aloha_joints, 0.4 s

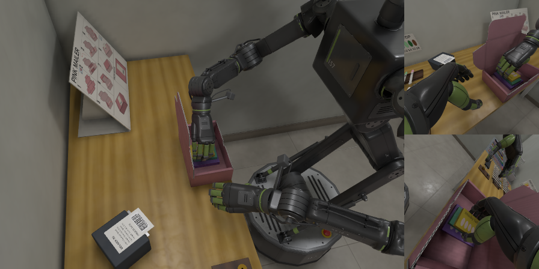R joints 44 17 -47 81 66 -73 -52, 501 -11 809, 12 0 -99, 0 100 1, 51, tips 15 12 124, 21 77 125, 4 77 125, -13 75 121, -28 90 109. L joints 32 64 -46 109 79 -32 26, 478 198 887, 0 -57 -82, -97 20 -14, 64, tips 15 -7 125, 21 -86 125, 4 -87 125, -12 -87 122, -27 -89 109. Torso joints 414. Base. Camera 688 620 1680, -17 -62 -77, -97 23 4
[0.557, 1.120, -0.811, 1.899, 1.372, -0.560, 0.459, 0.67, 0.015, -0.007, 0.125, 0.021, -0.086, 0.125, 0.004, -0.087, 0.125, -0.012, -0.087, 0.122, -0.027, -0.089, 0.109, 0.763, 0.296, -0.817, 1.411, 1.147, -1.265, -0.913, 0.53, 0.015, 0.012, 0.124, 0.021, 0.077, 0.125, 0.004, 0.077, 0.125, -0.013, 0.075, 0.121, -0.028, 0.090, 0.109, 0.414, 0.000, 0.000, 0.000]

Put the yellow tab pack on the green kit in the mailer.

[0.557, 1.120, -0.811, 1.898, 1.372, -0.560, 0.459, 0.67, 0.015, -0.007, 0.125, 0.021, -0.086, 0.125, 0.004, -0.087, 0.125, -0.012, -0.087, 0.122, -0.027, -0.089, 0.109, 0.762, 0.297, -0.816, 1.413, 1.147, -1.265, -0.913, 0.75, 0.015, 0.003, 0.124, 0.021, 0.089, 0.125, 0.004, 0.089, 0.125, -0.013, 0.089, 0.121, -0.028, 0.097, 0.106, 0.414, 0.000, 0.000, 0.000]
